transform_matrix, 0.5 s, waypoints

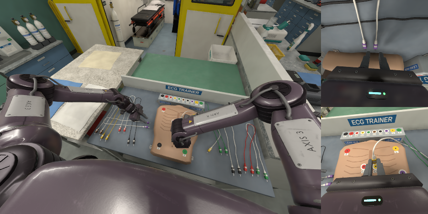R 481 -20 129, 82 5 -57, 5 -100 -1, 12. L 469 220 50, 4 -57 -82, 100 8 0, 26. Base. Camera 126 19 718, 58 15 -80, 26 -97 0
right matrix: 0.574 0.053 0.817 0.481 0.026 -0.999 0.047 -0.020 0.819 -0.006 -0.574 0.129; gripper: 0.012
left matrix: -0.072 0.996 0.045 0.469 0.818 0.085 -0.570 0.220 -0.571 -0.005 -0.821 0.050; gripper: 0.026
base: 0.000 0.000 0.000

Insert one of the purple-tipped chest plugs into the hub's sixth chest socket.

right matrix: 0.575 0.053 0.816 0.481 0.025 -0.999 0.047 -0.022 0.818 -0.006 -0.575 0.104; gripper: 0.000
left matrix: -0.095 0.994 0.060 0.470 0.815 0.113 -0.568 0.218 -0.571 -0.005 -0.821 0.024
